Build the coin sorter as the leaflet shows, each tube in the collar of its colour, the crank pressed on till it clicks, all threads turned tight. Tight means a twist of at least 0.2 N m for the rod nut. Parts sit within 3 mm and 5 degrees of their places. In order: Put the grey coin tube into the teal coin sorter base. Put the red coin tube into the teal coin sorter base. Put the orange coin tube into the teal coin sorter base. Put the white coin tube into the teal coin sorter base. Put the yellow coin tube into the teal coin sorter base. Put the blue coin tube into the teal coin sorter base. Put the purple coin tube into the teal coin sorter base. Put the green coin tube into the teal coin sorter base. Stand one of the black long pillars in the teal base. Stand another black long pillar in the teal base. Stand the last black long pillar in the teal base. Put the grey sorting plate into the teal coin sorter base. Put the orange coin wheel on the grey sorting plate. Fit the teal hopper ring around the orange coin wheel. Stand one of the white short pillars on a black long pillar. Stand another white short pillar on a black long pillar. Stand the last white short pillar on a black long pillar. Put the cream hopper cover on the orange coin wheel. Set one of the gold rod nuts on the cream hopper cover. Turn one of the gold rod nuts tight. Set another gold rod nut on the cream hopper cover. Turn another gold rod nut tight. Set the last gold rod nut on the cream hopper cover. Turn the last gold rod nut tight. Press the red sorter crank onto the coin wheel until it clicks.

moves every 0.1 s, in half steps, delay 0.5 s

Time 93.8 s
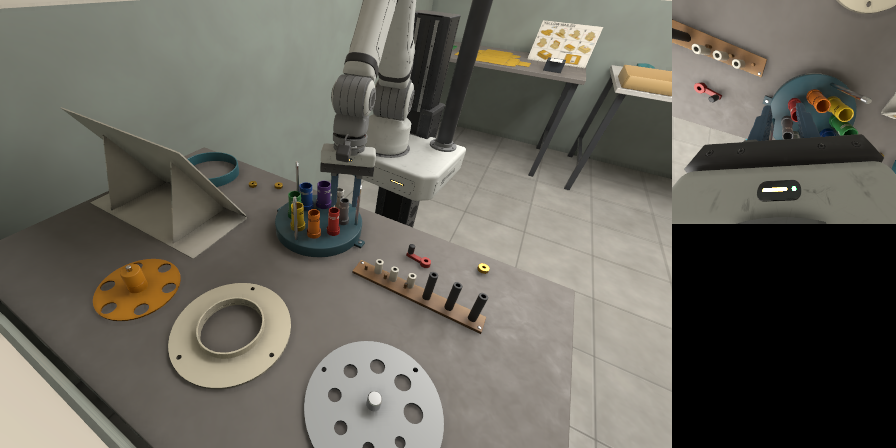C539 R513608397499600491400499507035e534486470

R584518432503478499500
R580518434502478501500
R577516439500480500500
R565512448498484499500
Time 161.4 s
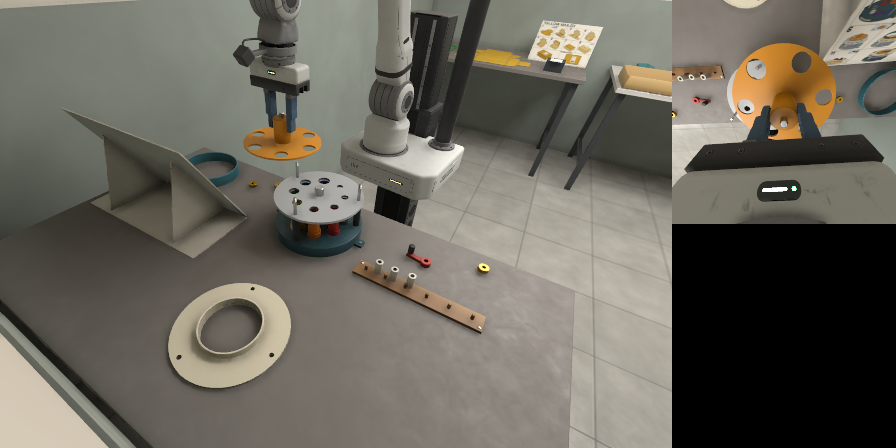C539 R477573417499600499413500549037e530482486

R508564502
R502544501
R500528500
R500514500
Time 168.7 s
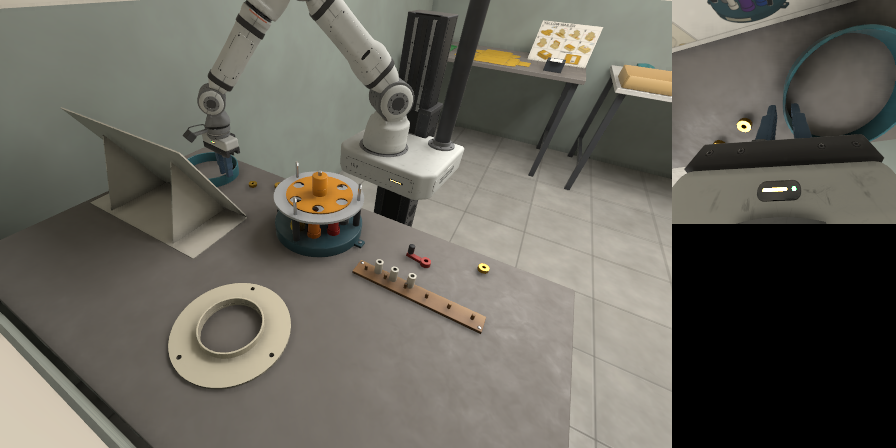C539 R419636473500600500420500560021e479507488

R500510500
R500508500500500500491
R500510500
R500508500
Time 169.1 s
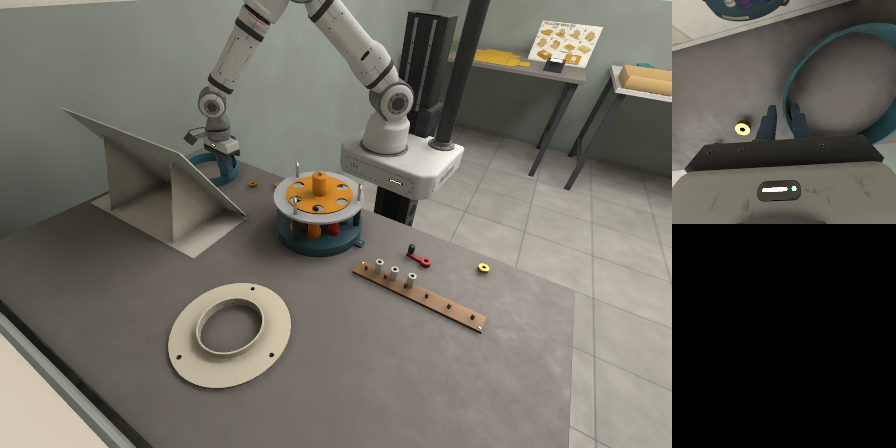C539 R419638473500600500420500560021e478508488

hold
hold
R502500501500500500489
hold
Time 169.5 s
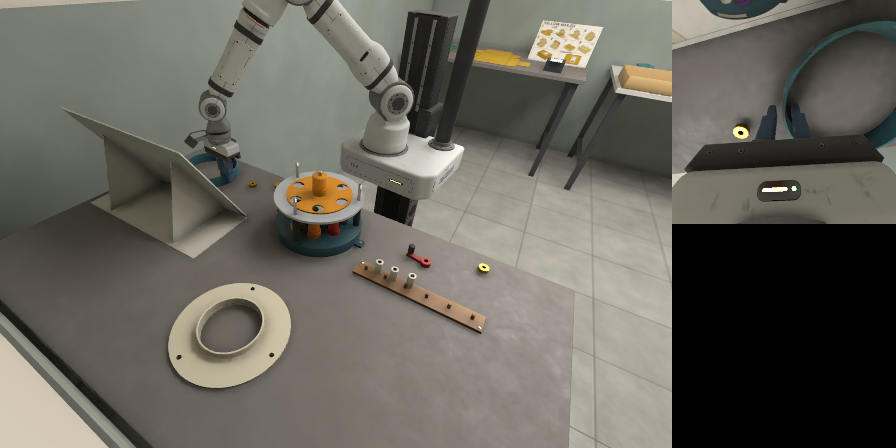C539 R419640473500600500420500560018e476509488

hold
hold
hold
hold
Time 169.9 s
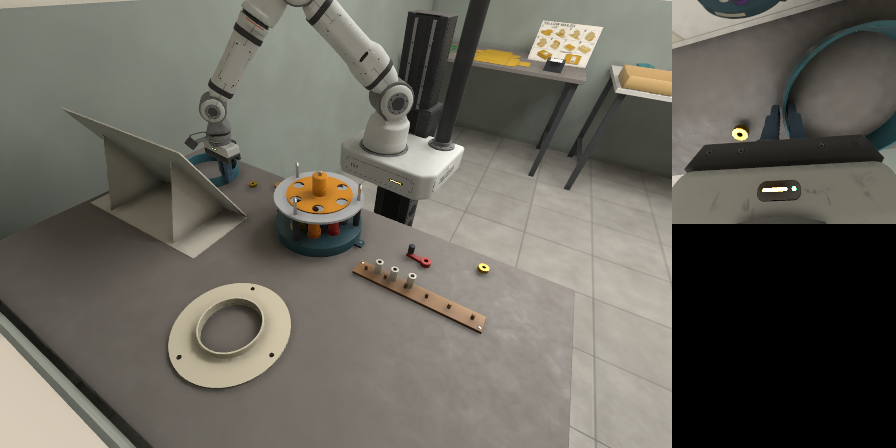C539 R419641473500600500420500560007e476510488

R500484500
R500468500
R501444498
R505428496
R523416486
R543414472
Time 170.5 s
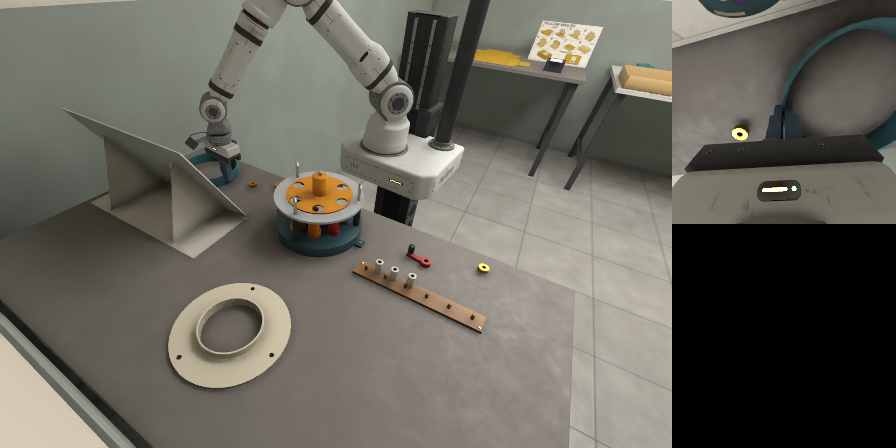C539 R419641473500600500420500560003e476510488

R559420461
R569432453
R576444448
R581454444
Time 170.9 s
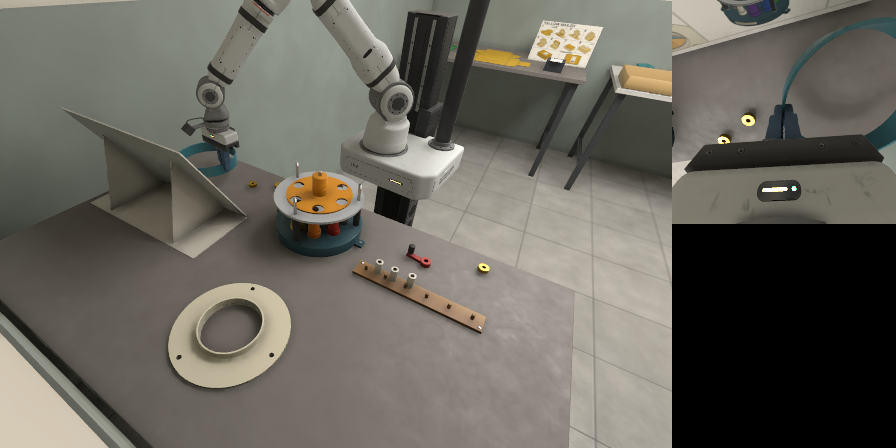C539 R419631472500600500420500560003e482504489

R584460443
R585464442
R585464442500498500500
R585462442
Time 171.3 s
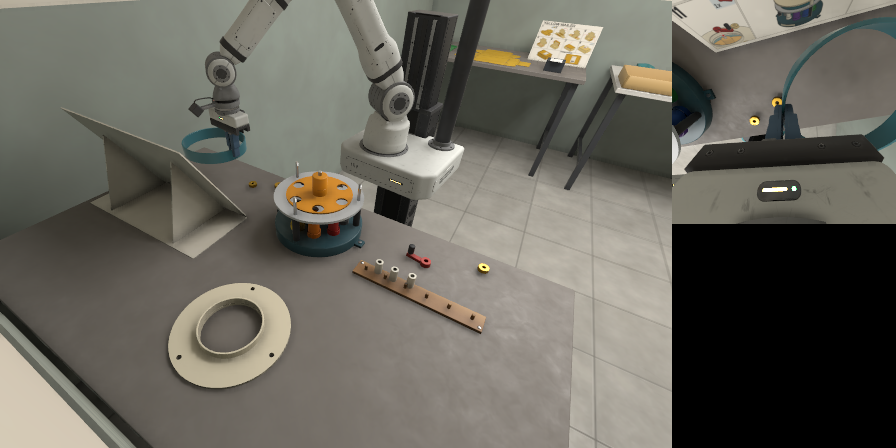C539 R432613463500600500420500560003e497494488

R584462443
R584462443
R585462442
R585462442
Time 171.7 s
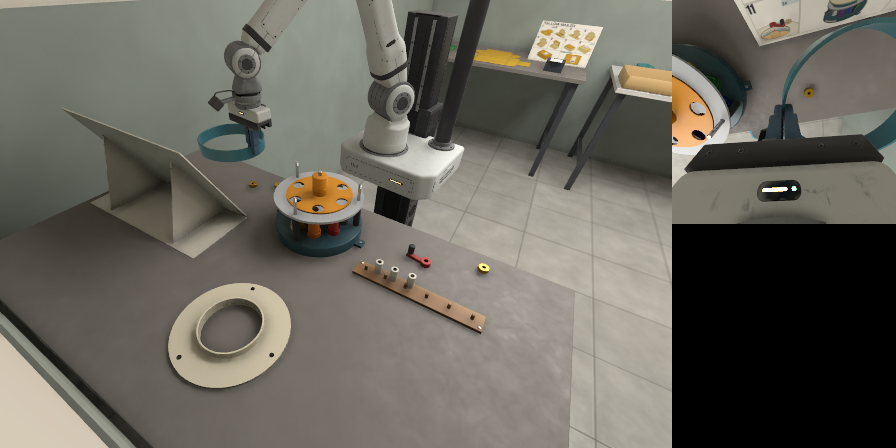C539 R448605453500600500420500560003e511487487

R585462442
R585464442
R584466439
R586470440
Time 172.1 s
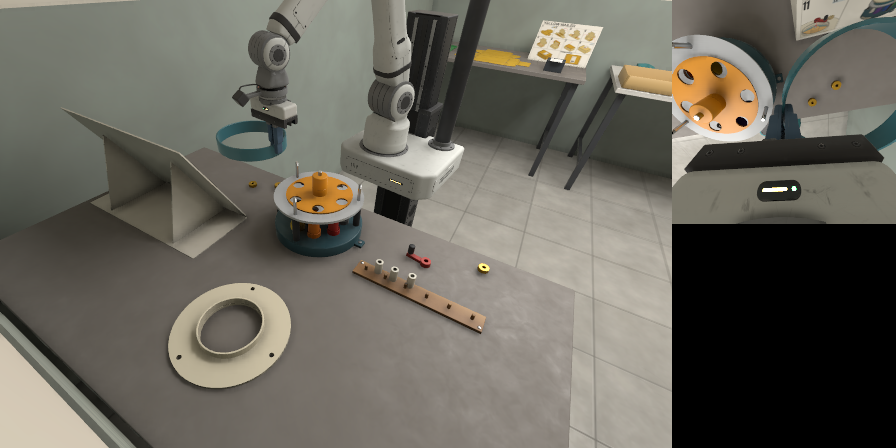C539 R466598441500600500420500560003e524483488

R587478438
R587492438
R580512441500498500500
R568530450
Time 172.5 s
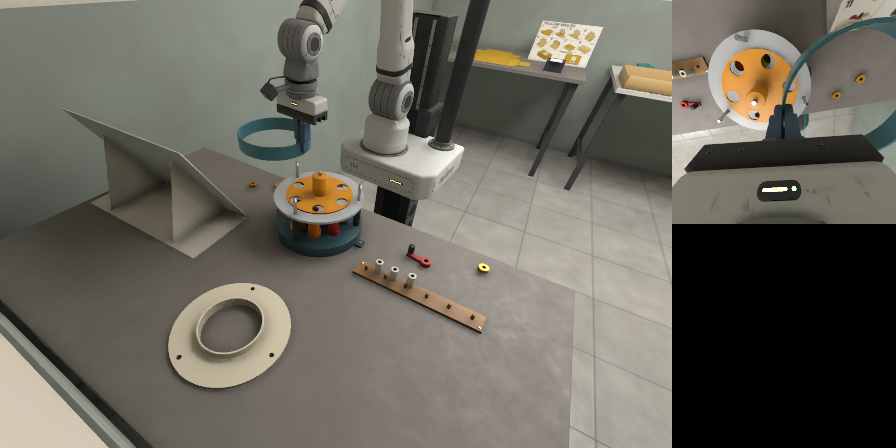C539 R486589427500600500420500560003e534481490

R547544465
R526550481498500499500
R510542492
R504528498
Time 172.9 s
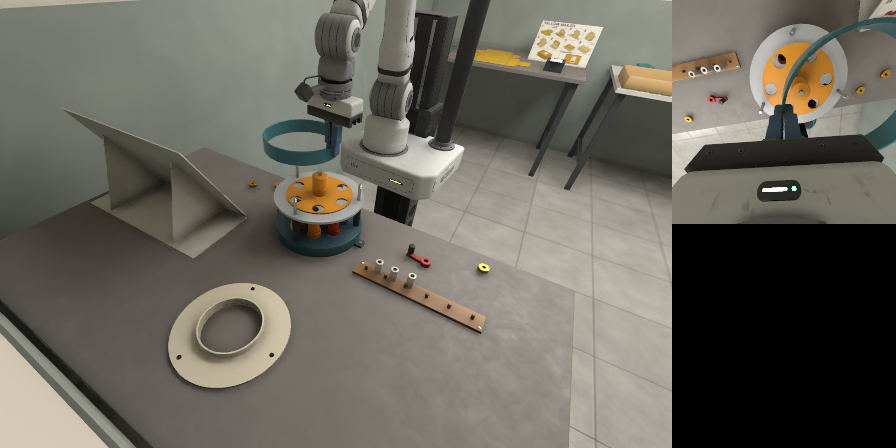C539 R505585415500600500420500560003e538481490

R500514500
hold
hold
hold
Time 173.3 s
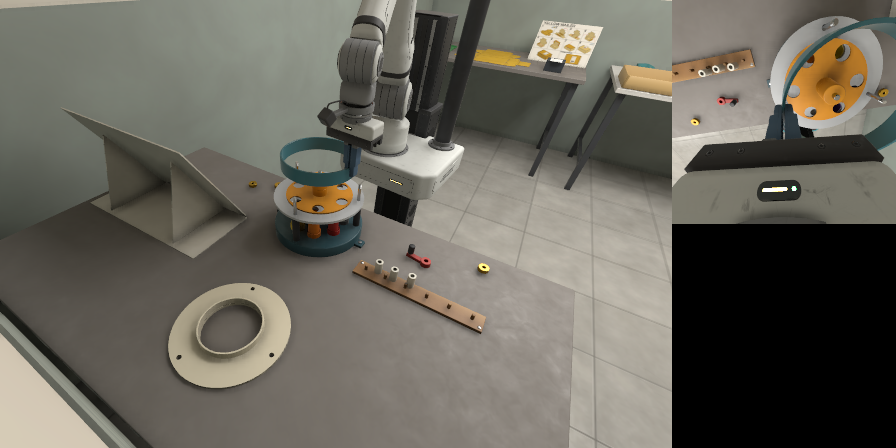C539 R513593409500600500419500559003e538482482

R500510500501500503500
R499522502
R501534503
R499540502
R500544500
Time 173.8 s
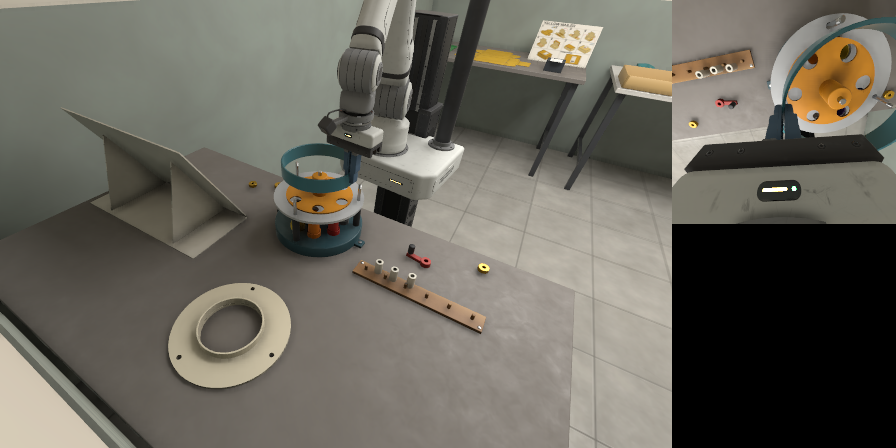C539 R513597409500600500419500559003e537483480

R500542500
R500536500
R500528500
R500520500
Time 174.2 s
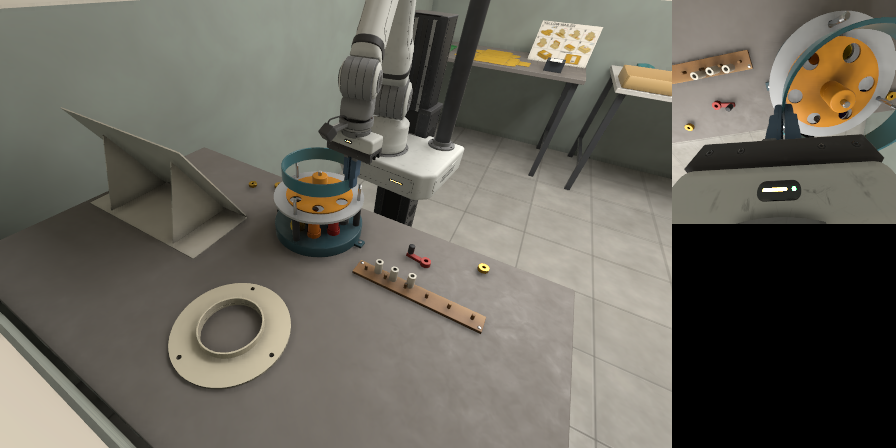C539 R513602409499600500419499559003e536483478

R500512500
hold
R500502500
hold
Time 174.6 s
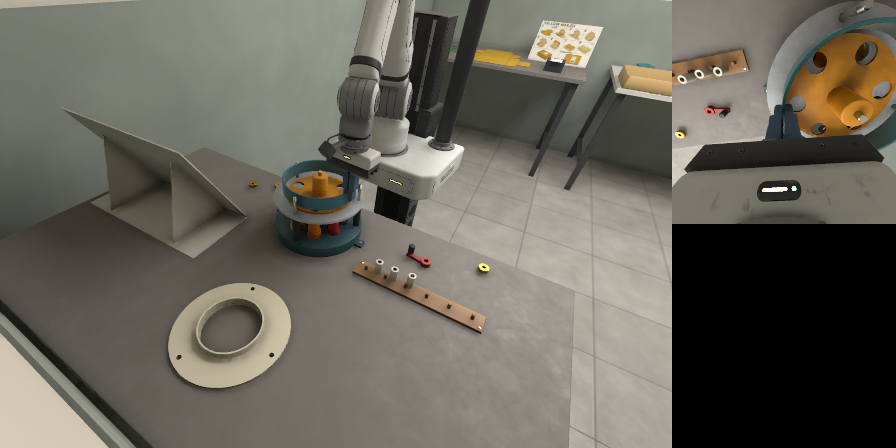C539 R513610409499600500419499559003e535486472

hold
R500500500
hold
hold
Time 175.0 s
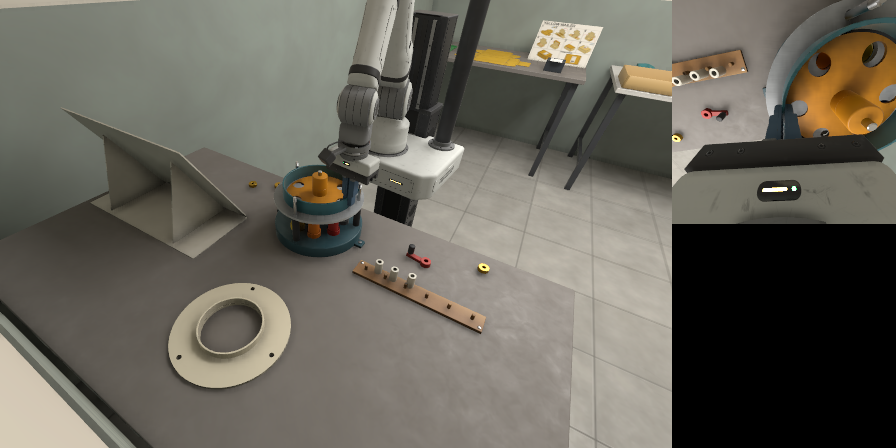C539 R513613409499600500419499559003e534486470

hold
hold
hold
hold
hold
R500500500500500500512
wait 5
R500496500
R500484500
R501468498500498500500
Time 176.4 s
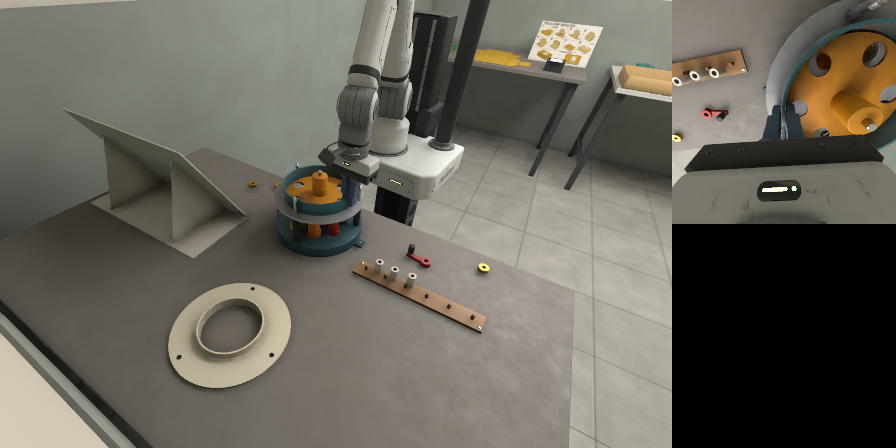C539 R513613409499600500419499559008e534486470

R508448491500488500500
R515440479500472500500
R524456461500450500500
R532486447500432500520
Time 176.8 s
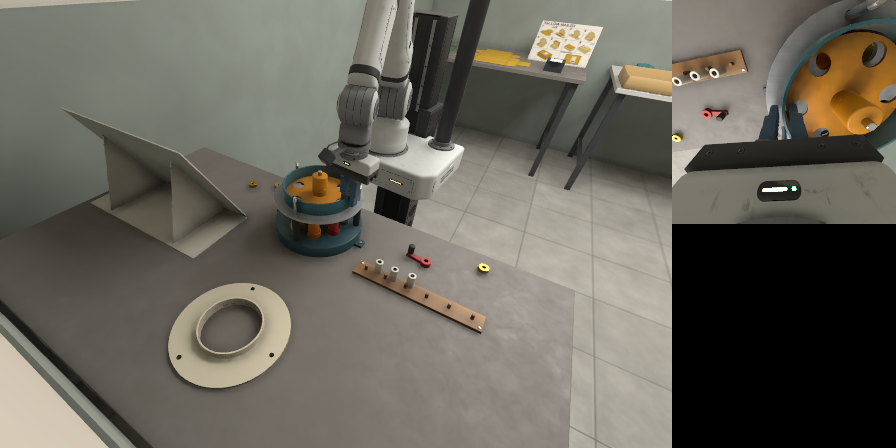C539 R513613409499600500419499559015e534486470

R538522439501424498500
R539546440501422498500
R538564439501422498500
R538572441500424500500
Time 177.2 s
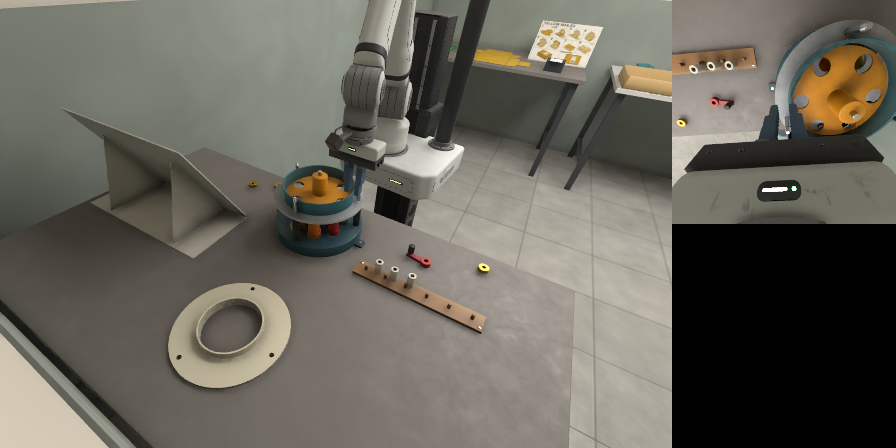C539 R515604407499600500414499551015e536484475

R537574443498428499500
R533570450498434499500
R523562462500450500500
R516554474500466500500
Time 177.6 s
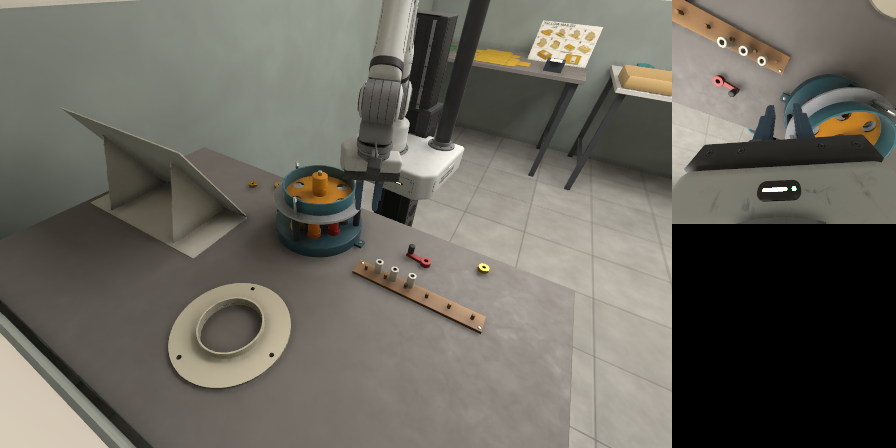C539 R524608393499600500400499494030e537488465

R508538486498484499500
R502526497
R499512502
R500504500500500500500
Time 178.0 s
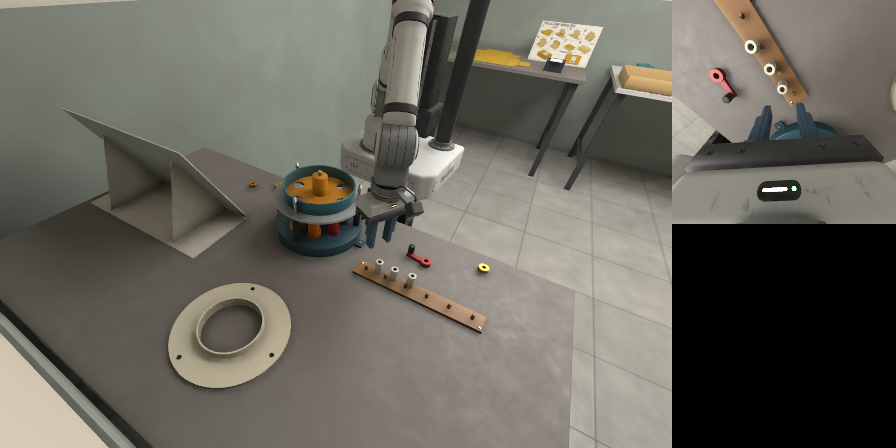C539 R531623382499600500416500446035e538497449

hold
hold
hold
hold
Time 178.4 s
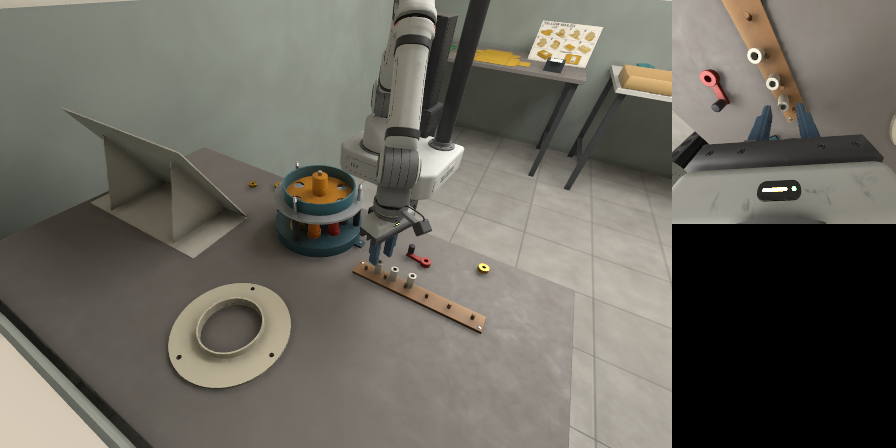C539 R532631380500600500422500438035e539502442

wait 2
R500504500
R503506499
R504508498
R504508498
R501510498
R500510500
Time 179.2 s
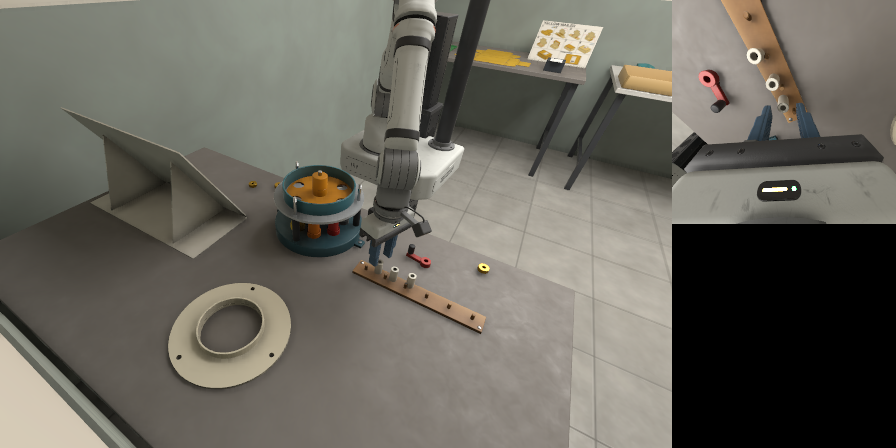C539 R532631380500600500422500438035e539502442

R500510500
R500510500
R500510500
R500508500500500500491
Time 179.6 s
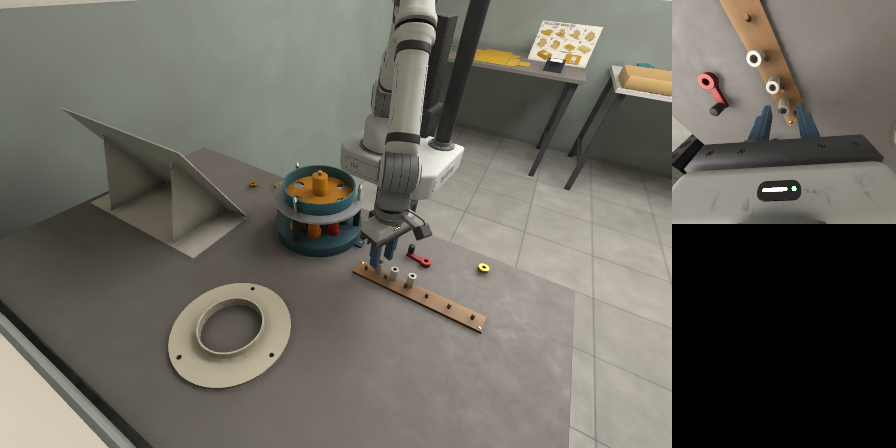C539 R533632379500600500422500438035e539503440

R499508502
R500508500
hold
hold
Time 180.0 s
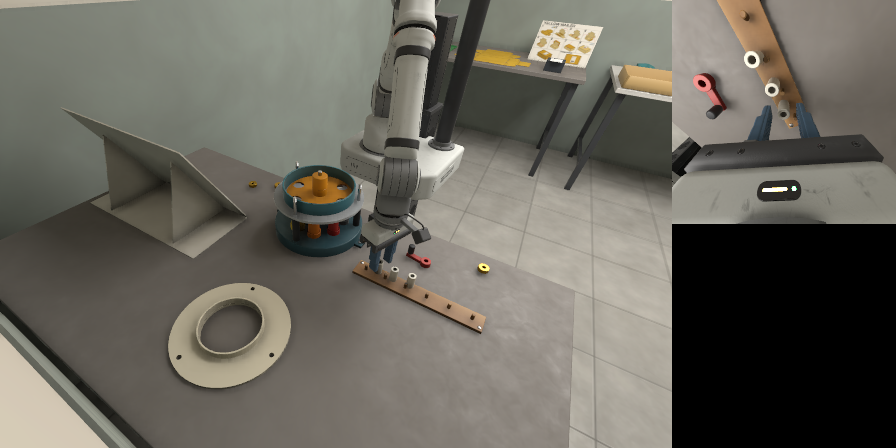C539 R533635379500600500422500438035e539504439

R500500500500500500474
hold
hold
hold
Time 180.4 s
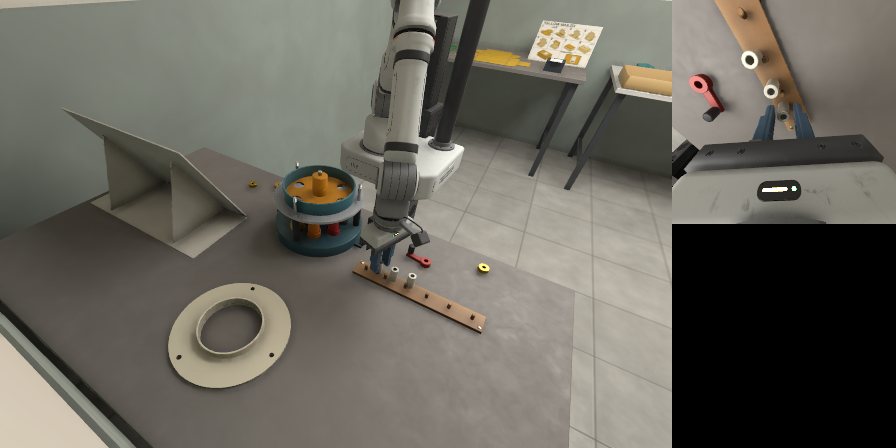C539 R533637379500600500422500438026e539505438

hold
hold
R501484503
R497468501500502500500
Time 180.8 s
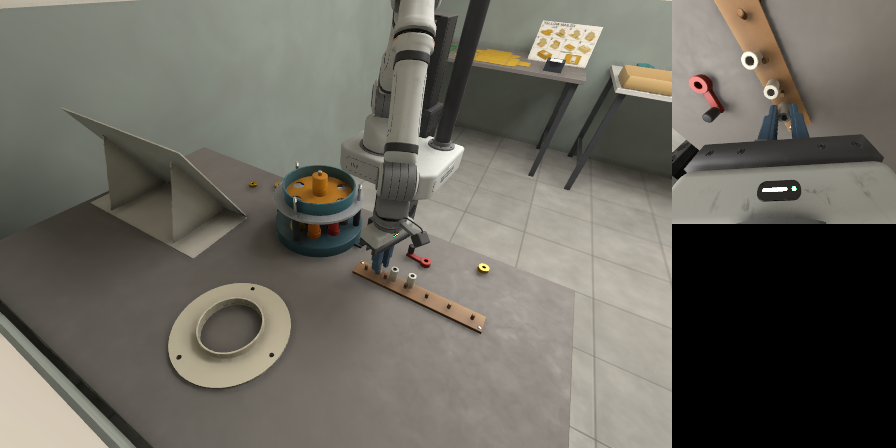C539 R533637379500600500422500438016e539505438

R484450500498510499500
R464442497500520500500
R437436499500536500500
R418436499500548500500
R409436508500554500500
R411436516500556500500
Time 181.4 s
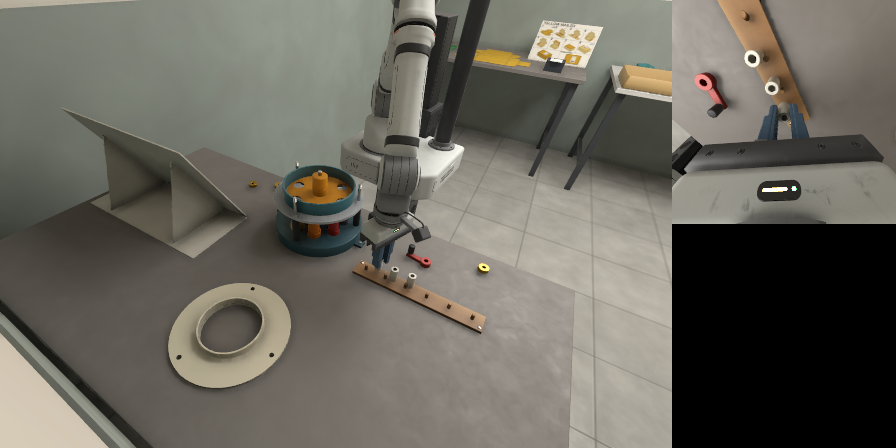C539 R532632379500600500421500439016e539504440

R414432522500558500500
R416432531499558502500
R418434539501558503500
R422438546502558501500
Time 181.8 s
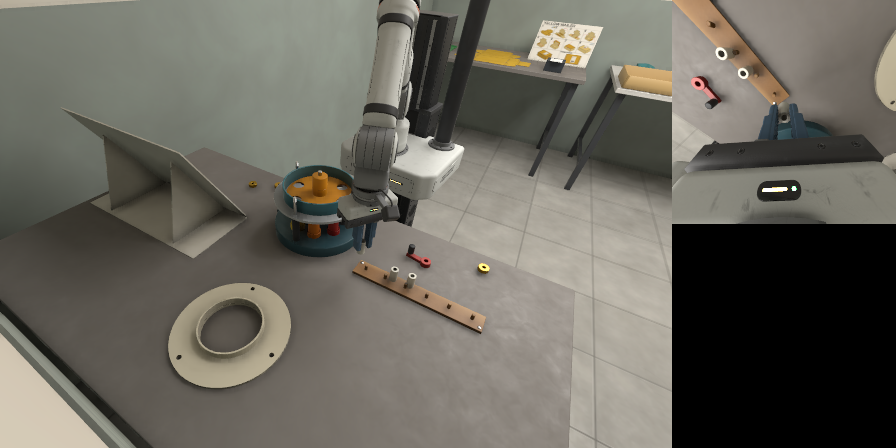C539 R519619379500600500407500463016e534499447

R427446551500556500500
R433458555500552500500
R447476552502542501500
R462492540502532501500
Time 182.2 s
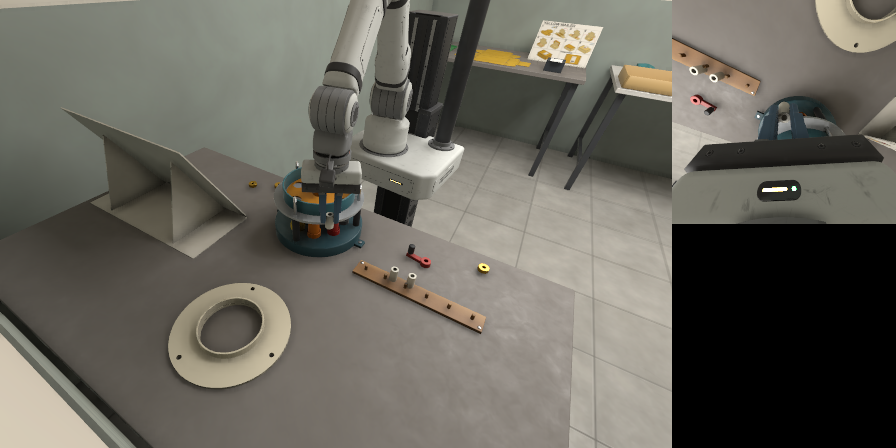C539 R500605384500600499400500504016e528494456

R480510521502518501500
R493518507500506500500
hold
R500504500
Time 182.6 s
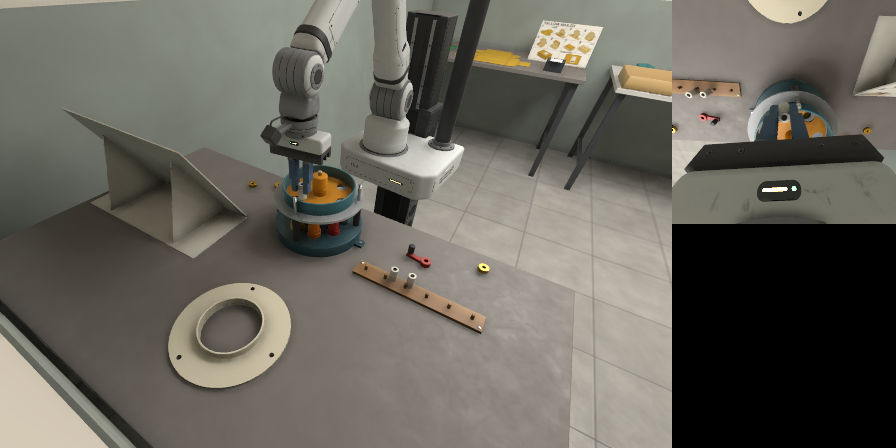C539 R487596393500600499408501539016e524490466

R500500500
hold
hold
R500504500
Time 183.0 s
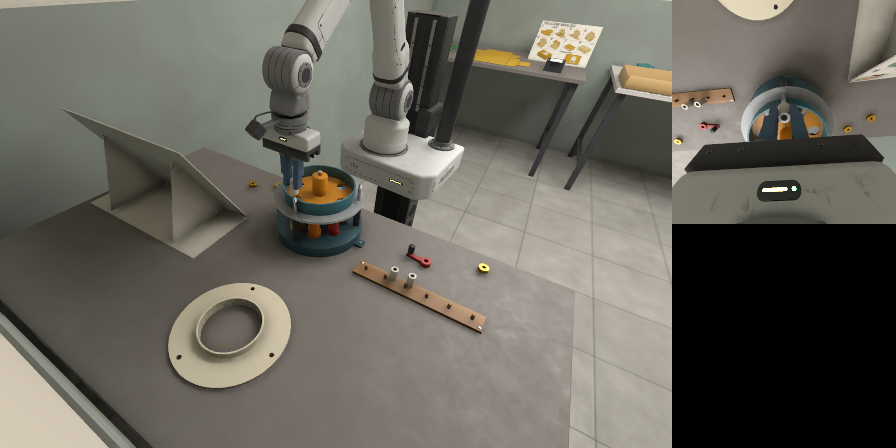C539 R481596399500600499415500552016e523489468

R501508498
R501510498
R500510500
R500508500
R500508500
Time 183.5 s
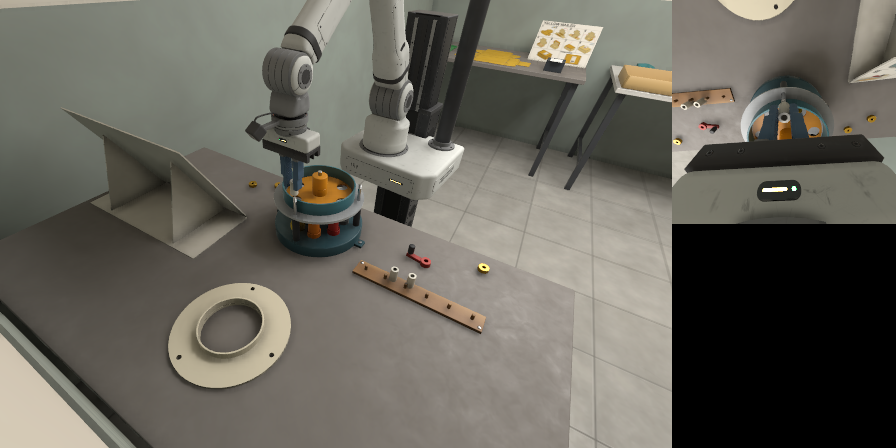C539 R481597399500600499415500552016e523489468

R500508500
R500508500
R500508500
R500510500
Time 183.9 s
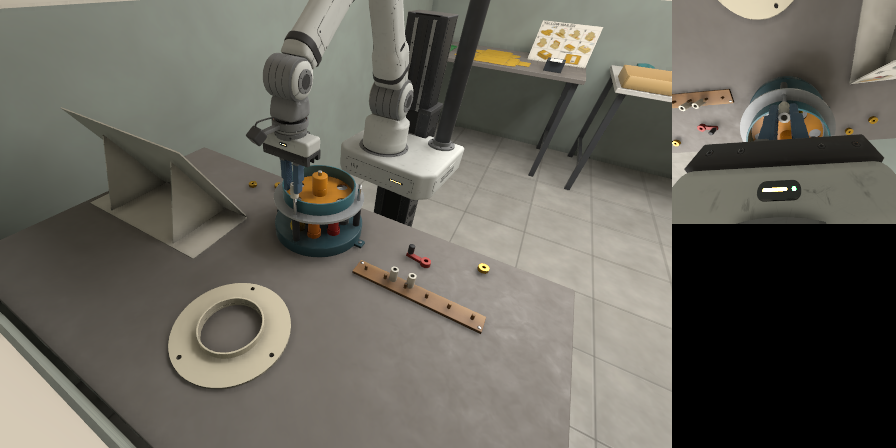C539 R481599399500600499415500552016e522490467

R502510501
R500508500
R500504500
hold
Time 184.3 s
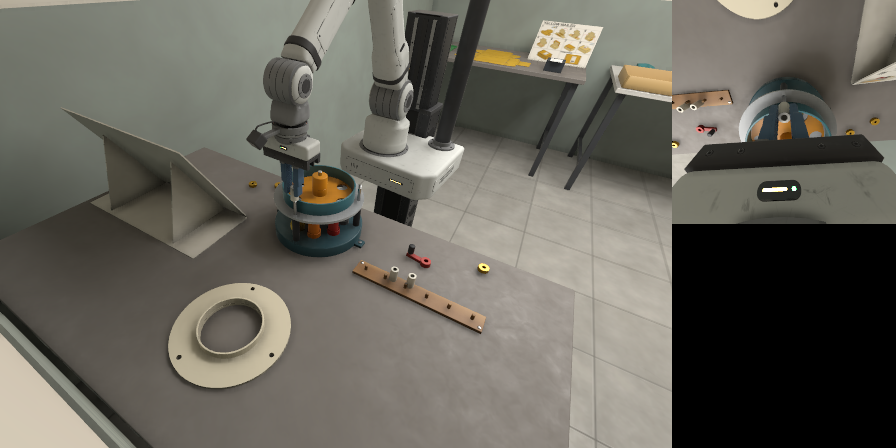C539 R481601399500600499415500552016e522490466

hold
hold
R500514500
R500526500
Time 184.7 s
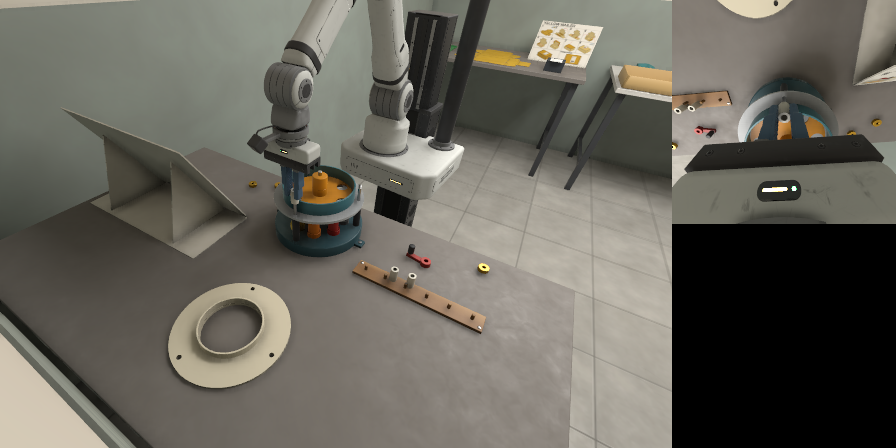C539 R482603399500600499415500552016e521491465

R500532500
R500528500
R501522503
R500514500
R500506500
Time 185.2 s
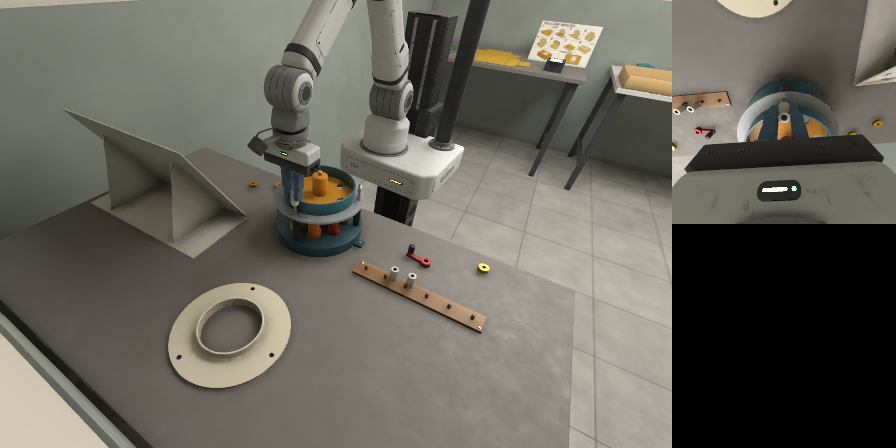C539 R481605399500600499415500552016e521491465

hold
hold
hold
R500500500500500500510
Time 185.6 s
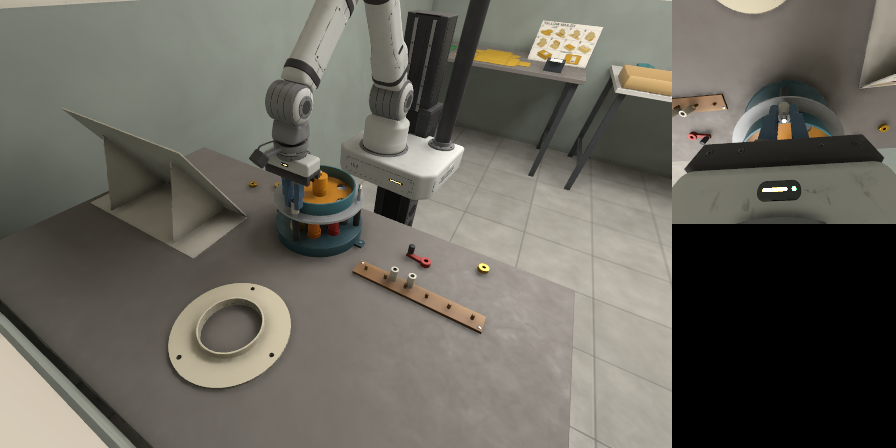C539 R481610399500600499415500552016e519493462

R500500500500500500507
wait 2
R500492500
R500478500
R505458499500502500500
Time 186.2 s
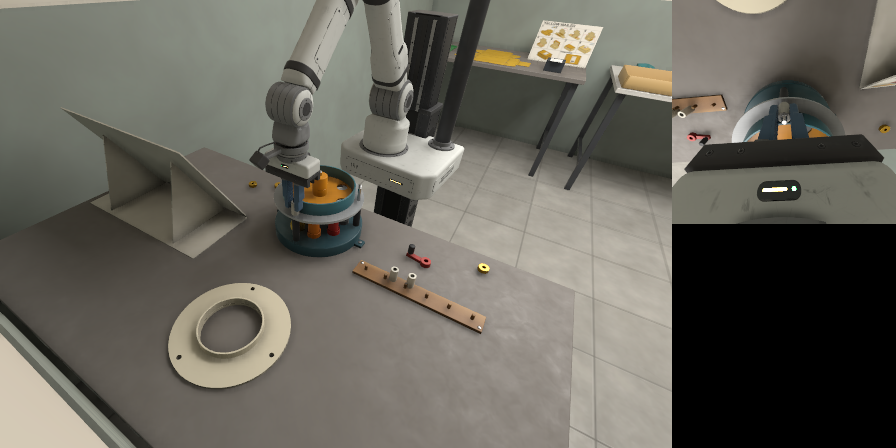C539 R481611399500600499415500552016e519493462

R512440496500508500500
R534438486500522500512
R565452474502542501500
R587478464502556501500
